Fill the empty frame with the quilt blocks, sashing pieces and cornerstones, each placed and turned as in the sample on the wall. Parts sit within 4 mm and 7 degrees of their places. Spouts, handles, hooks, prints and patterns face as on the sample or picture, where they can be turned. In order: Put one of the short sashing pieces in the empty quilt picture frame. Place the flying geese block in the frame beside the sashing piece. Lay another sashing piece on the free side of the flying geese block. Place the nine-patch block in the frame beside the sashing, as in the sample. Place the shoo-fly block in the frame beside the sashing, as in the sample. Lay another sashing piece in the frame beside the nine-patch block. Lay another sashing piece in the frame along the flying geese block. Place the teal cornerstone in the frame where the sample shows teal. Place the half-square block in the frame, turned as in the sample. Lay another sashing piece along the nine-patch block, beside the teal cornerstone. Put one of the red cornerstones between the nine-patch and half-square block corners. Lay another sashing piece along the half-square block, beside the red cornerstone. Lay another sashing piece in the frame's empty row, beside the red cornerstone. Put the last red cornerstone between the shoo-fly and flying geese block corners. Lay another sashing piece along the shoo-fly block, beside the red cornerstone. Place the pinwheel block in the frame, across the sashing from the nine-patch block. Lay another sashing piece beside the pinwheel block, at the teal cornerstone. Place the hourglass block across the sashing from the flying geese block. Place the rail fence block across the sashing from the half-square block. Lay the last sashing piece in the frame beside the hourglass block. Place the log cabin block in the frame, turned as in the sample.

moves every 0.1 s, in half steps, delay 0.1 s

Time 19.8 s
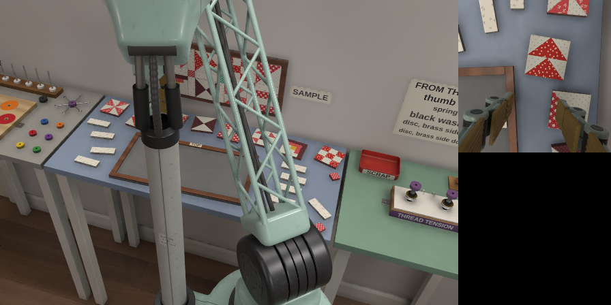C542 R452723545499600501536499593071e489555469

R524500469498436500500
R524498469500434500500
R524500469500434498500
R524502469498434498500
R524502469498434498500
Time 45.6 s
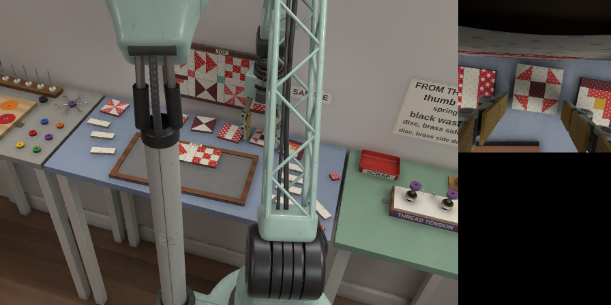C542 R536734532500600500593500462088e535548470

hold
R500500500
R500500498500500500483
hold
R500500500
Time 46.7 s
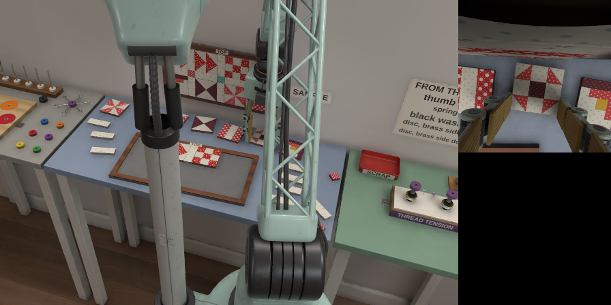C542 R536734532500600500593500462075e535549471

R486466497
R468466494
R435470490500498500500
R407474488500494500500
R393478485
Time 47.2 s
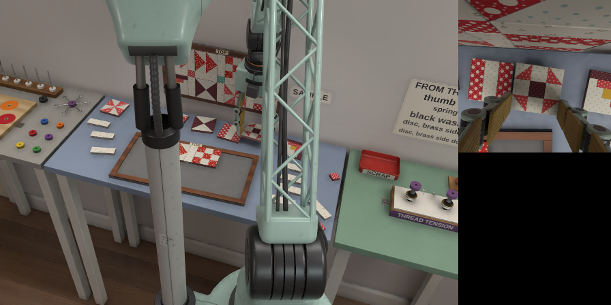C542 R527727530500600501593500463075e531544465

R393480483498496502500
R393486483498496504500
R395488483498494504500
R395490483500494504500
R395492485
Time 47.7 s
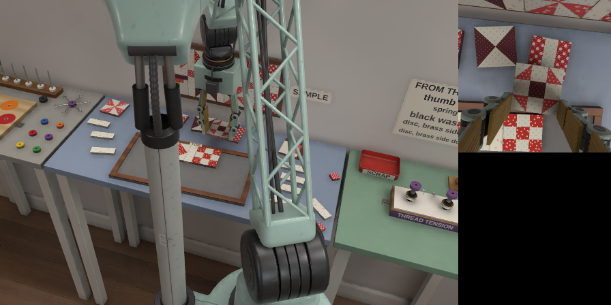C542 R498722526502600500594498467075e515542459

R393496485500496506500
R393498485498494506500
R393502485498494504500
R393504485500496504500
R393506485500496504500
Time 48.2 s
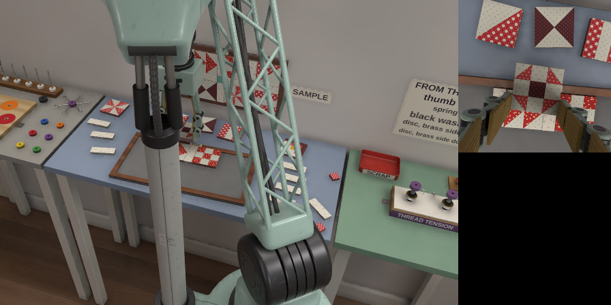C542 R471721522502600500596498471075e500543456

R395508485500496504500
R399510485500496506500
R407514486500496504500
R433516490500496504500
R456518495
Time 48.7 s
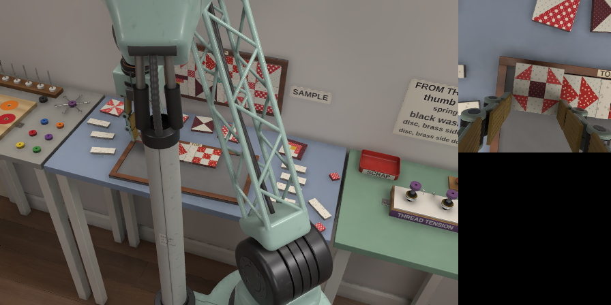C542 R445724518502600501597498474075e484547455

R482512499
hold
hold
hold
R500514500
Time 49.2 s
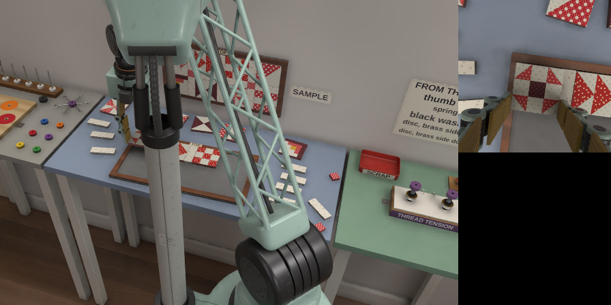C542 R441726517500600500597500475075e481549455

R500528500
R502528500
R502514498
R504508498
R504508498
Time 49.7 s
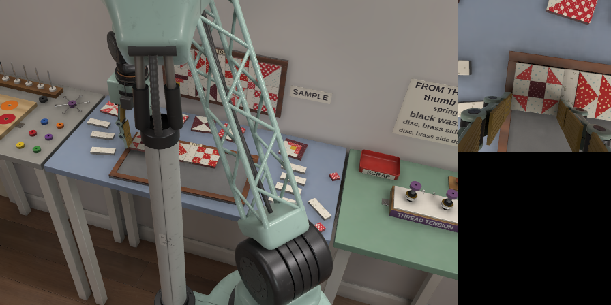C542 R441730517500600500597500475075e479551458

R504506500
R502504500500500500510
R500504500500500500507
hold
R500500500
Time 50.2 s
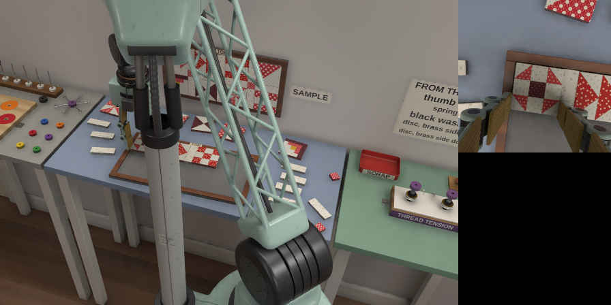C542 R442732517500600500597500475080e479551459

R500498500
R500486500
R498476500500500500506
R488468499500498500500
R474470500500494500500
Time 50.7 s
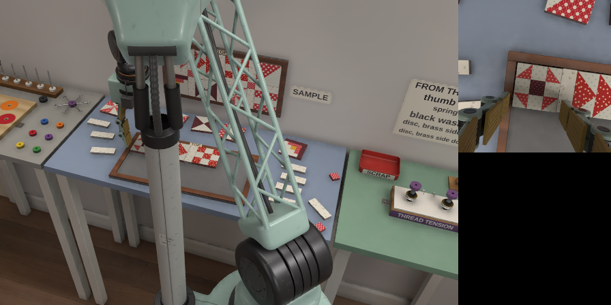C542 R442728517500600501597500475082e480550457

R448476499498490500500
R426486499498486500500
R414494498500484500500
R414498496500484500500
R418504497500486502500
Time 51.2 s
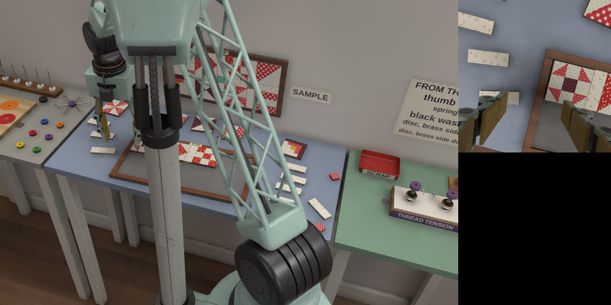C542 R425723517501600500599499486088e474551454

R426512499500488502500
R446518499500490504500
R466524500500494504500
R486518501
hold
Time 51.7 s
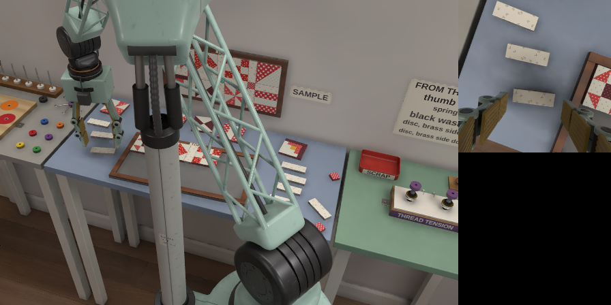C542 R410728517501600499600499495088e463557456

R500500498502500502500
R500500500
hold
R502502500
R500518500
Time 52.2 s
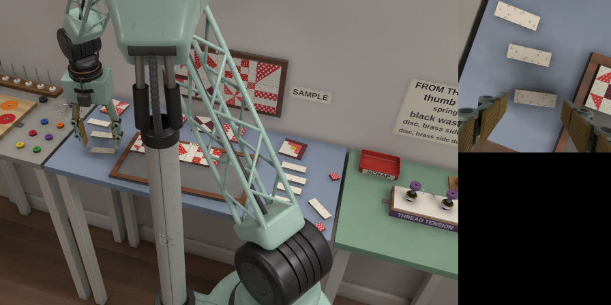C542 R410728516500600500600500495088e463557455

R500536500
R500538500
R500524500
hold
hold
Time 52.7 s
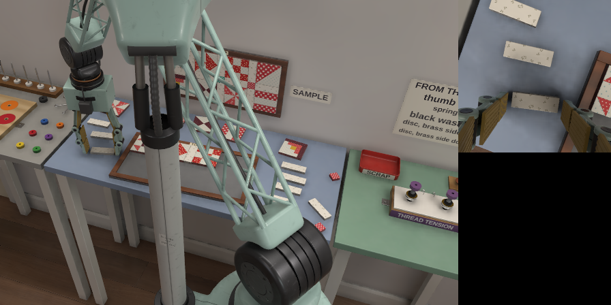C542 R410735516500600500600500495088e461561458

hold
R500500498500498500483
hold
R500500500500500500500
hold
hold
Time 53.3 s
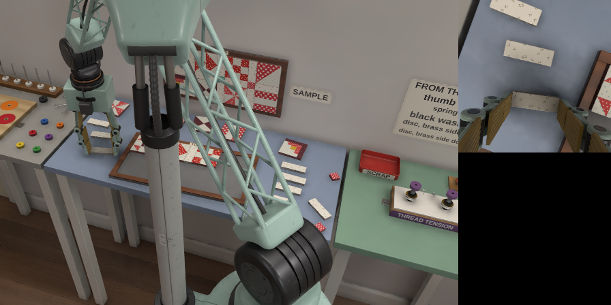C542 R410735516500600500600500495075e461560458

hold
R500494500500500500495
R500482500
R508472499500498500500
R520468497500492500500
R544470497500482500500
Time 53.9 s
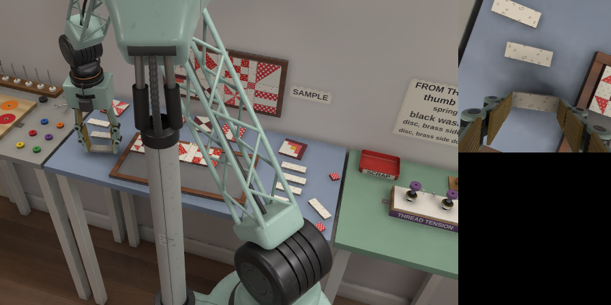C542 R411731516500600500600500496075e462559457

R572474495498472500500
R591476492498464500500
R597480490498462498500
R597482492500462496500
R597486492500462496500
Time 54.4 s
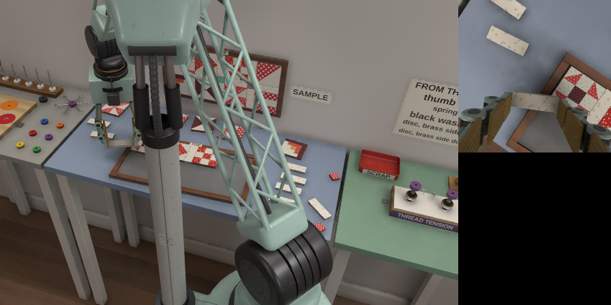C542 R429725514498600500598502522075e476550453

R597488492498460496500
R597490492498460496500
R597492492498462496500
R597494492500462496500
R597498492500462496500
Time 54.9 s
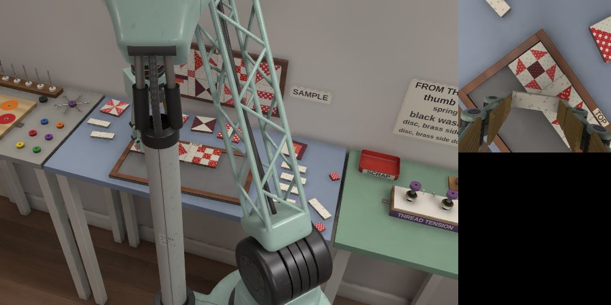C542 R455722512498600500583502555075e491542451

R597500492500462496500
R597500492500462496500
R597502490500462496500
R597504490500462494500
R597508492500462494500
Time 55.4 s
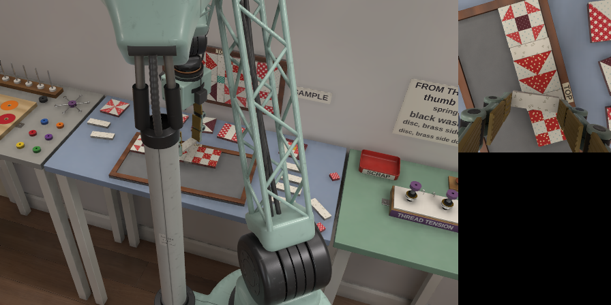C542 R480721510498600500559501581075e505538449

R595510492498462496500
R591512494498464496500
R574512495500470496500
R550516497500480494500
R526514498500490494500
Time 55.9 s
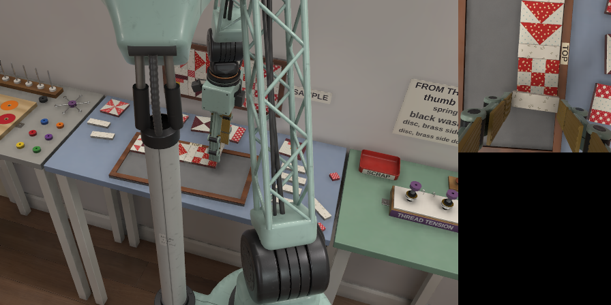C542 R504724508498600500530501596075e518537450

R510508501500496496500
hold
hold
hold
R498516500
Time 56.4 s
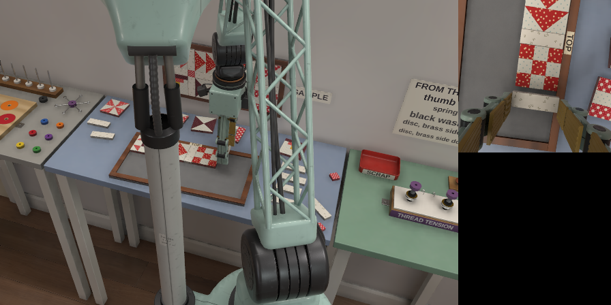C542 R507725508500600500525500597075e518537451

R498530500
R496532500
R496520500
R496514500
R498512502
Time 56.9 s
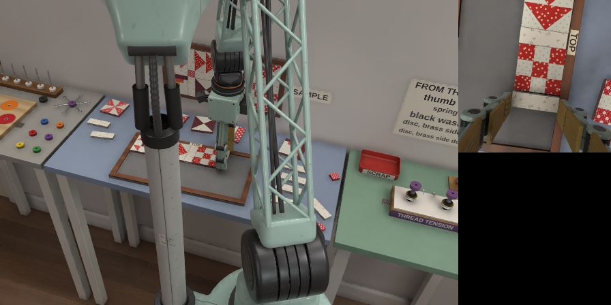C542 R507731507500600500525500597075e517540457

R498506500
R500504500500500500510
R500502500500500500507
hold
hold
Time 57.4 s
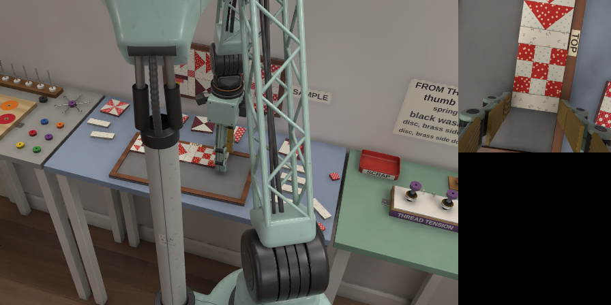C542 R506733508500600500525500597082e516541458

R500498500
R500488500
R502476498500500500460
R514470497500500500460
R530472496500500500463
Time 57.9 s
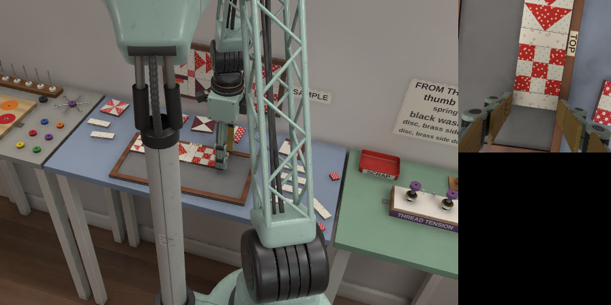C542 R507729507500600500525500597066e517540456

R563476490
R589480484
R603484483
R603486483
R603488483498502496500
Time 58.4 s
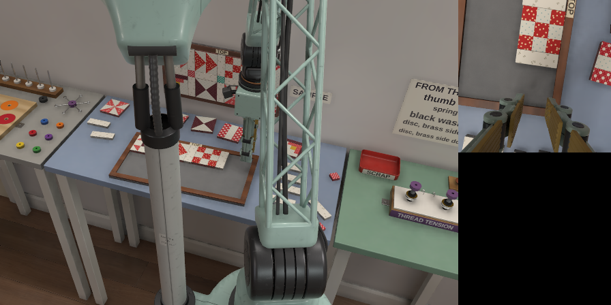C542 R526724504498600501525500597036e529535449

R603492483498502496500
R603492483
R605494481
R603498483
R603500483498502494500
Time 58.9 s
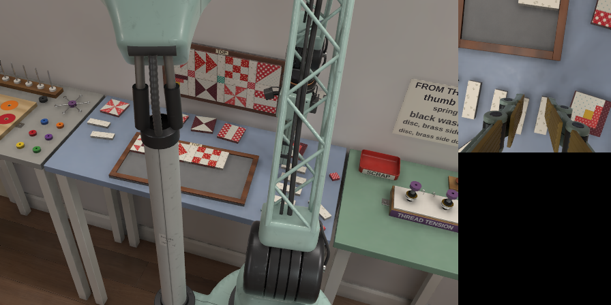C542 R554722500497600501526500597036e544533444

R603502483
R603504483498502494500
R599506482
R591508484
R569508488
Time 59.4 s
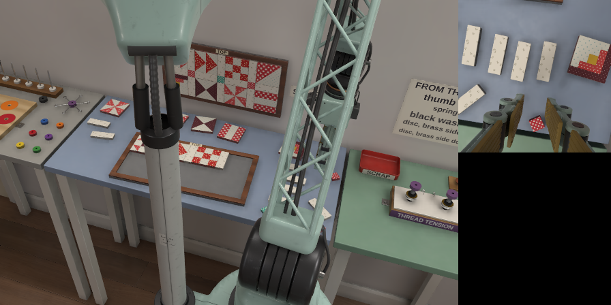C542 R580722495498600500527500596036e559534442

R542510495
R518506497
R506504498
hold
R500500500500500498500
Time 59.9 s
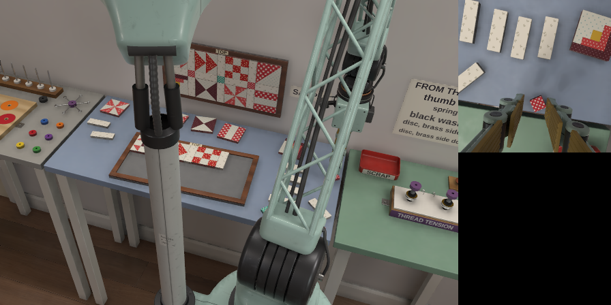C542 R588724494499600500527500596036e564536442

R500500502
hold
hold
hold
B500501500
B500505500
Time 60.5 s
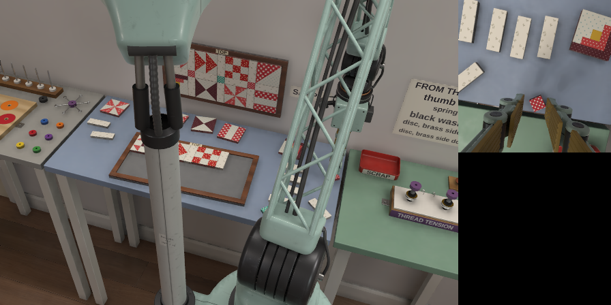C542 R588724494500600500527500596036e564536442

B500510500
B500516500
B500522500
B500528500
B499533500
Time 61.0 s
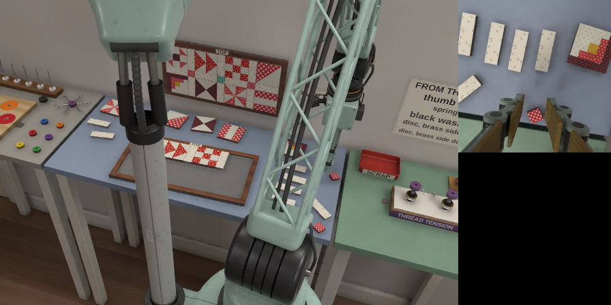C542 R581724496500600500527500596036e558536444

B499537500
B500542500
B500547500
B500551500
B500554500
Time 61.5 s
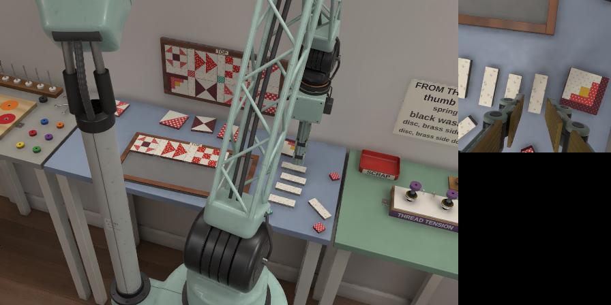C542 R560724503500600500527500596036e539536450

B499558500
B499561500
B500564500
B500567500
B499569500
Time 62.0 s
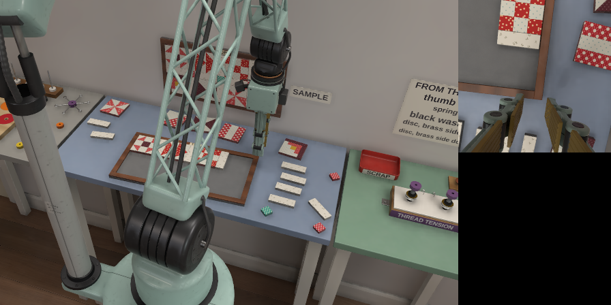C542 R530724512500600500527500596036e509536460

B499570500
B500571500
B500572500
B499573500
B499572500
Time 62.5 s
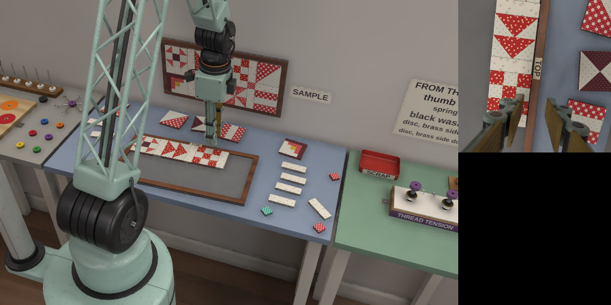C542 R494724524500600500527500596036e474536471

B500571500
B500570500
B499569500
B499567500
B500565500
